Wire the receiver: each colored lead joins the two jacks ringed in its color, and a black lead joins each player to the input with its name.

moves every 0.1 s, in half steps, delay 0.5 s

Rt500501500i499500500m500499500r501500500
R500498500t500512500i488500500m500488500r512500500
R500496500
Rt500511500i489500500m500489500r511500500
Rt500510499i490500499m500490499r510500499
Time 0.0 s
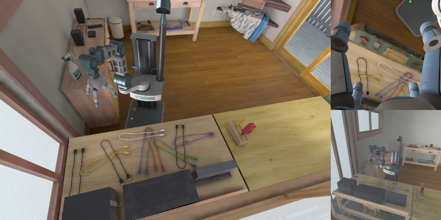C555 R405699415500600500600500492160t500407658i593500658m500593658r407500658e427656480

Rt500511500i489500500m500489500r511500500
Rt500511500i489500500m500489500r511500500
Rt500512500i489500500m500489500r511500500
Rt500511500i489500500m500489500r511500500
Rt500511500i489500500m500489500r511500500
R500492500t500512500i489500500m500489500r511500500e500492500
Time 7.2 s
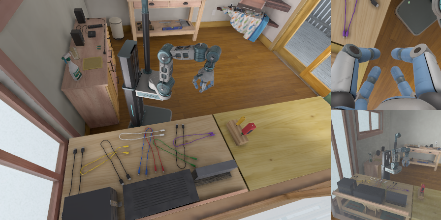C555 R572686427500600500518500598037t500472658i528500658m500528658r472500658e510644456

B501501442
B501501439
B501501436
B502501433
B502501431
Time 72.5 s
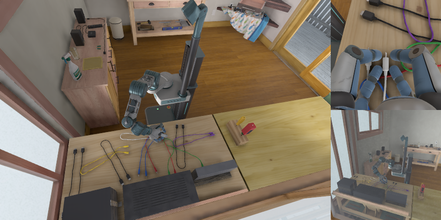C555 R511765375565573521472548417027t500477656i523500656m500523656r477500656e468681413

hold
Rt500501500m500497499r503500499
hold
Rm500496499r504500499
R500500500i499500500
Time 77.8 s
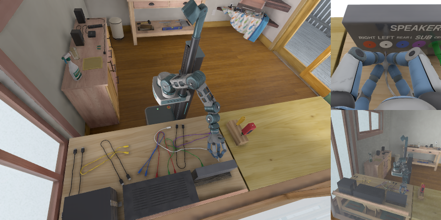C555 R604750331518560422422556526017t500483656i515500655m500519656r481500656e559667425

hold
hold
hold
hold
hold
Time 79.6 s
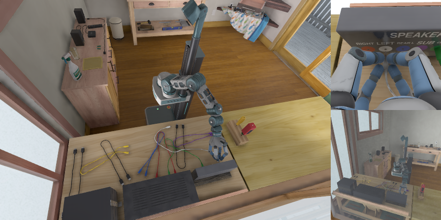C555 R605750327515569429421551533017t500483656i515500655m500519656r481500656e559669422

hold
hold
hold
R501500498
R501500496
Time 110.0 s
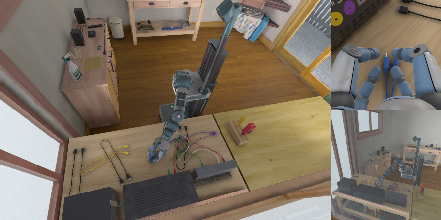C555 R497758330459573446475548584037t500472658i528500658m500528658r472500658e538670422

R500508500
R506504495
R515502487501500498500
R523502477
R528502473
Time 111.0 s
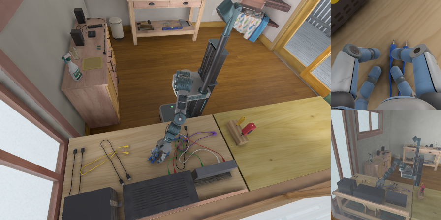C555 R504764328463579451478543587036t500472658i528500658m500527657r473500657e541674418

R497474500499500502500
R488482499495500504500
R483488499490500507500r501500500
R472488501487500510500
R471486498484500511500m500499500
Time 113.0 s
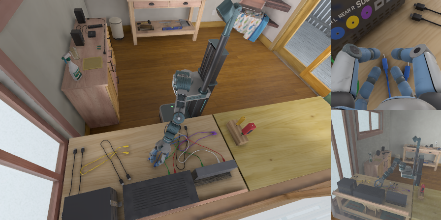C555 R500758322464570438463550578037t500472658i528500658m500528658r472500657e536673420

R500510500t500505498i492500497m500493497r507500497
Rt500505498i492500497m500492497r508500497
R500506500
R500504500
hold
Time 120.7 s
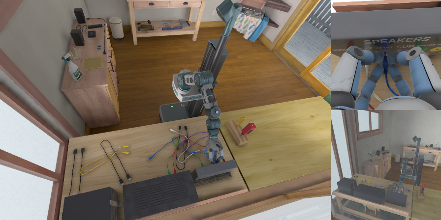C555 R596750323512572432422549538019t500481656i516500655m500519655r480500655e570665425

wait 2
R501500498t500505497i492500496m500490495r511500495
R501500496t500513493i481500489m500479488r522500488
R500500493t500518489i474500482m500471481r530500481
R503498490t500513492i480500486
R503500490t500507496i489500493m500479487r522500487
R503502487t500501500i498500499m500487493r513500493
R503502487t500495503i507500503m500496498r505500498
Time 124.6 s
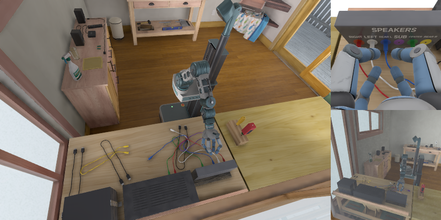C555 R593741335517564425421555528035t500472658i527500658m500527658r473500658e563655438

R422504526502522501500t500499500m500501500
R410502529502524501500
R405502533503526500500
R405504533503526500500
R403504532502526501500
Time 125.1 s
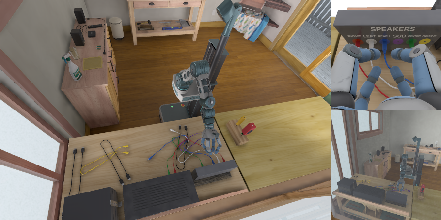C555 R591741336516564425421554529035t500473657i528500658m500527658r473500658e562654439

R407504530500524500500
R423504525500522500500
R443502519502516501500
R473502509502508501500
R489500504
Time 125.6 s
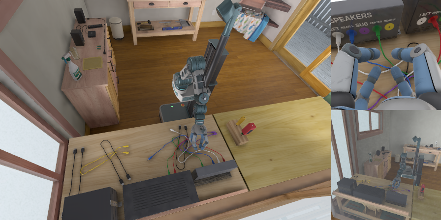C555 R565742344499565424430554548037t500472657i528500658m500528658r472500658e555650446

hold
hold
hold
hold
R503500500 B502500499
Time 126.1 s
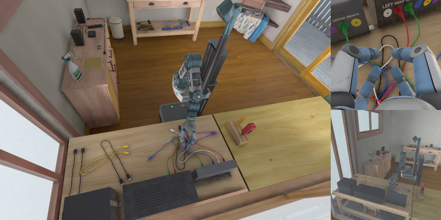C555 R550743349488566425437554557037t500472657i528500658m500528658r472500658e552649448

B511500500
B526500501
B540500502
B546500502
B544500503
B535500503
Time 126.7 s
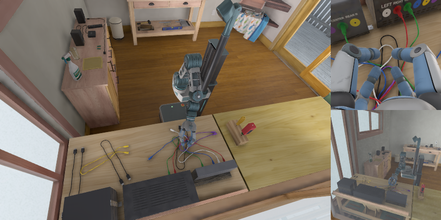C555 R549743349488566425437553557037t500472657i528500658m500528658r472500658e550649447

B519500502
hold
hold
hold
hold
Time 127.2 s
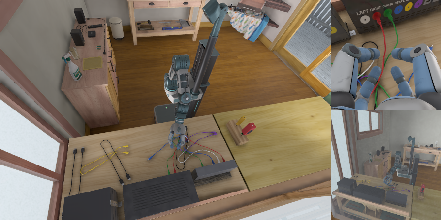C555 R530743344489566425437553557037t500472657i528500658m500528658r472500658e533649443

hold
hold
R476506492500508500500
R452514484500514500500
R430516477500520500500
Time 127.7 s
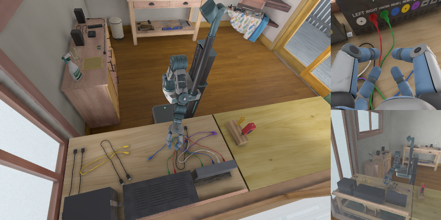C555 R528743343489566425437553556037t500472657i528500658m500528658r472500658e529649442

R415514473500526500500
R409510471503528500500
R410512469503528500500
R412522470500528500500
R419532474500526500500
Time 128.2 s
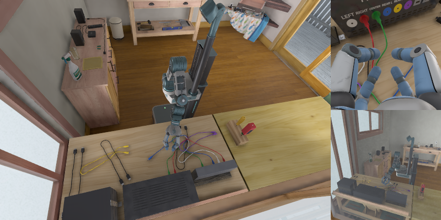C555 R519745340482566427442553562037t500472657i528500658m500528658r472500658e527651438

R436536479500520500500
R455532486500514500500
R478520493
hold
R499500502
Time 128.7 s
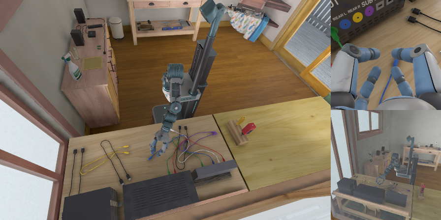C555 R496750333466567434459553575037t500472657i528500658m500528658r472500658e523658427

hold
hold
hold
hold
R503500500
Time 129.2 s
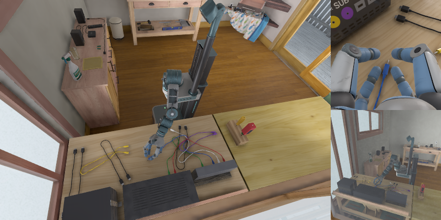C555 R489755331462567437464553577037t500472657i528500658m500528658r472500658e522661423

hold
hold
R500498500
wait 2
R502510501500506500500
R503522500500512500500
R503534500500514500500
R503538500500512500500
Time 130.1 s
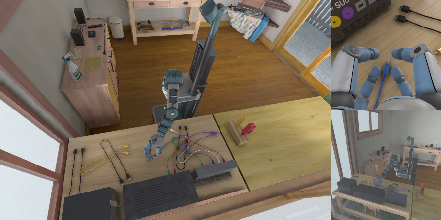C555 R490755331462567437464553577037t500472657i528500658m500528658r472500658e522661423

R499534502
R502526501t500505500i494500500m500494500r507500500
R500516500t500503500i498500499m500498499r503500499
R500510500t500504498i493500497m500493497r507500497
R500506500t500505500i495500500m500495500r506500500
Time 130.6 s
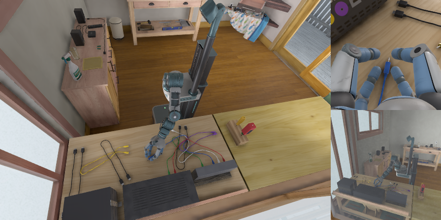C555 R490761331457567440471552580037t500472657i528500658m500528658r472500658e525665418

Rt500504501i497500501m500497501r504500501
R500504500t500502501i498500501
Rt500504500i496500500m500504500r503500500
R500506500t500501500i499500500m500501500r501500500
Rt500503498i495500498m500495498r506500497
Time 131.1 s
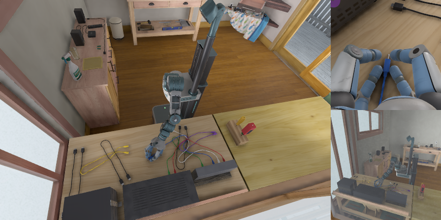C555 R490765331456567440471552580028t500476656i524500656m500523656r478500656e526668416

Rt500503498i495500497m500493498r507500496
R500504500500500500500t500504498
Rr506500497
Rt500501500
R500496500i499500500r506500498
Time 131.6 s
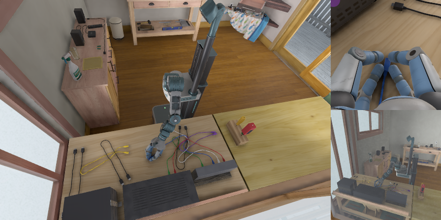C555 R490765331456567440471553580020t500481657i519500657m500521656r481500657e526668415

R500476500
R499454502
R499444502
R499452502
R500474500
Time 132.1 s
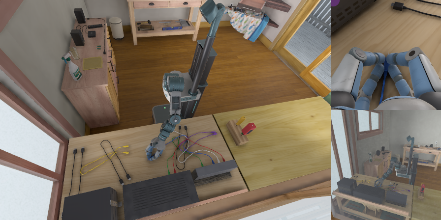C555 R490765331456567440471553580016t500484655i515500654m500520656r482500657e526668415

R500490500
hold
hold
hold
hold
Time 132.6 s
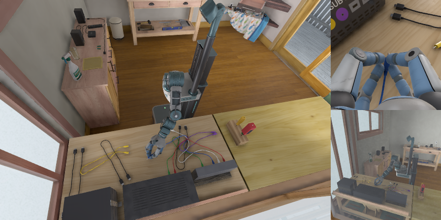C555 R490755331456567440471553580016t500484655i514500654m500520657r483500657e526663420

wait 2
R508480493500490500500
R514458485500478500500
R517444478500470500500
R519444475500464500500
R525454471498460499500
R522466471498460499500
R522480471498460499500
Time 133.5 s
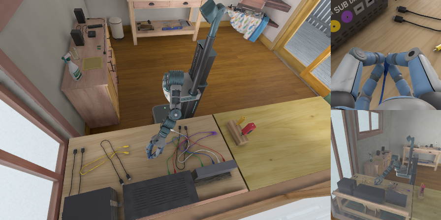C555 R492751329460567437466553578016t500484655i514500654m500520657r483500657e524660423

R523492470500458500500
R523500470500458500500
R520502470498460499500
R522510471498460499500
R522516471498460499500
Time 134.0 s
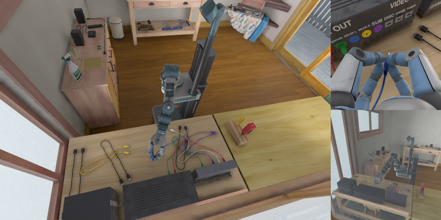C555 R498740322483567427442553562016t500484655i514500654m500520657r483500657e516657429

R522528471501460498500
R521534469501460498500
R517536475501466498500
R513530483498474499500
R507518490498486499500
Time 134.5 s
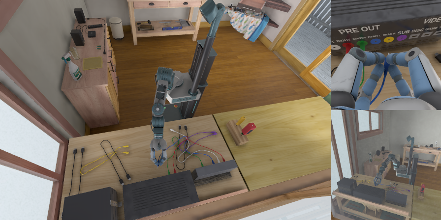C555 R505742314509566426423552537016t500484655i514500654m500520657r483500657e506664425

hold
hold
R499500502
hold
hold
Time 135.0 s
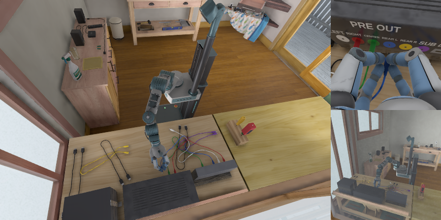C555 R510749308528567431417553517016t500484655i514500654m500520657r483500657e500676417

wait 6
R501500498
R502500491
R503500482
R506500479500498500500
R506502482
R503500490
hold
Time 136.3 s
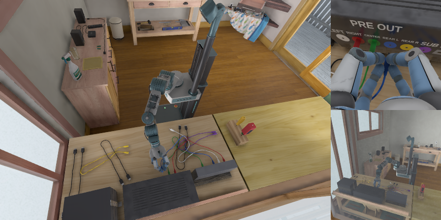C555 R510749308529567431417553516016t500484655i514500654m500520657r483500657e500676417

hold
hold
R500500500
hold
hold
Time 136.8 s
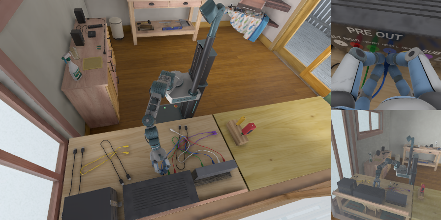C555 R511750304529567432417553516016t500484655i514500654m500520657r483500657e500680414

hold
R500500497
hold
R501500496
R502500494
R502500494
R502500494
hold
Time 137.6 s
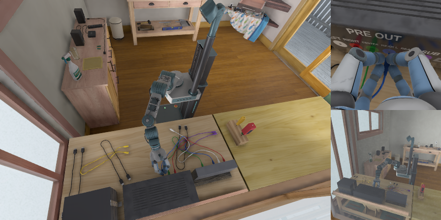C555 R511749304529567431417553516016t500484655i514500654m500520657r483500657e500680414

hold
hold
hold
hold
hold
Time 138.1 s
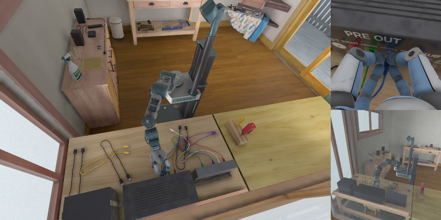C555 R511750302529567431417553516016t500484655i514500654m500520657r483500657e501682413

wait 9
R500500497t500502499i497500499m500491496r509500496
R501500496t500509495i487500493m500480490r520500489
R503500492t500517490i476500484m500469481r531500480
R503500490t500516490i476500483m500467478r533500477
R504500488t500509495i486500490m500474484r525500484
R507502488t500502499i495500497m500483491r516500491
R510500487500500500500t500496501i504500501m500492496r507500496
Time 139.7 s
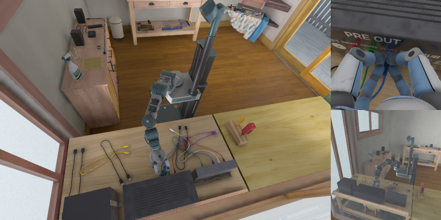C555 R511749302529567431417553516015t500485655i513500654m500520657r483500657e501682413

R513502487t500492503i510500504m500498499r500500499
R511502488t500493503r501500499
R510502490t500499501i501500501m500491497r508500497
Rt500509495i487500492m500478488r521500488
Rt500517490i476500483m500466478r532500478
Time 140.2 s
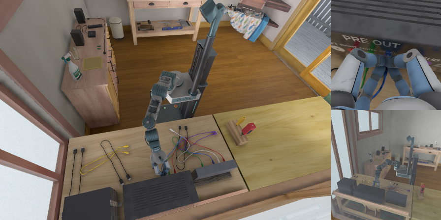C555 R511750300529567432417553516010t500489653i508500651m500518656r485500656e501684411

Rt500516490i477500484r532500478
Rt500513492i481500487r530500479
Rt500513492
hold
hold
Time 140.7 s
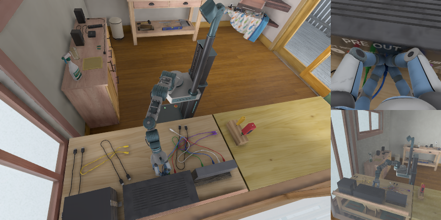C555 R512750300529567432417552517011t500488653i508500651m500518656r486500655e502685410

hold
Rt500510494i486500490m500472482r525500483
Rt500504498i494500496m500480489r518500490
Rt500498501i502500501m500488495r510500495
Rt500493504i511500505m500497499r501500500
Rt500492504i511500505m500498500r500500501
R508502493
Rt500503498i494500496m500483491r515500492
Rt500507496i489500493m500478488r519500488
R506502495t500502499i496500498m500486493r511500493
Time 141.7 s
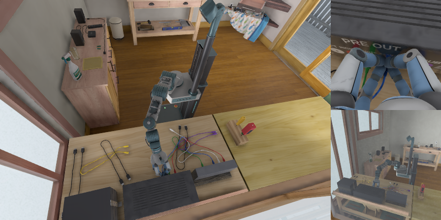C555 R512750299529567432416552517012t500487653i508500651m500518656r486500655e502685410

R504500498t500491503i510500504m500500499r496500499
R503500500t500485505i518500507m500508502r488500502
R501500506500502500500t500486505i517500506m500509502r487500503
R496498525500516500500t500485505i517500506m500508502r487500503
R492494544498528499500t500488504i516500506
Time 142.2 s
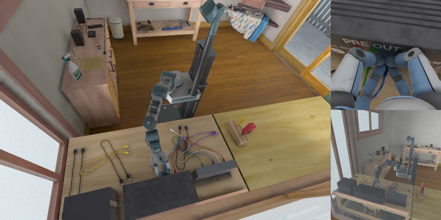C555 R512750299529567432416552517011t500488653i508500650m500518656r487500655e502685410

R488480559497526500500m500501500r498500500
R484466558497516500500t500501500i501500501r501500500
R488462549497506500500t500504499i497500499
R492466540497502498500m500499500
R496480525498500499500r501500500
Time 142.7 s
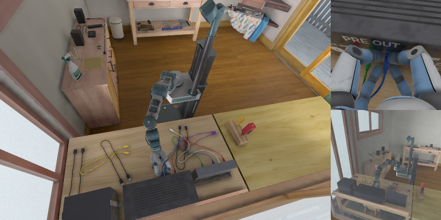C555 R511749301526567431417553520031t500475657i521500655m500526657r475500657e503681413

R498492509
hold
hold
R499500502
hold
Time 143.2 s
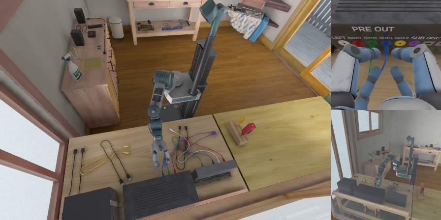C555 R508742314517564425421554529035t500472658i528500658m500527658r473500658e504665425

hold
hold
hold
R503506522506494502500t500499500i501500500m500502500r499500500
R507510543515488504500
R510510563521482506500
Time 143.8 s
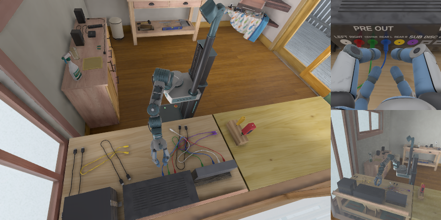C555 R508741316517564425421554528034t500473658i527500658m500526658r473500658e504664426

R514512571522478507500r499500500
R515512577524476508500
R513510578526474509500
R516508578526474512500
R516506578525476514500
R515504579525476514500
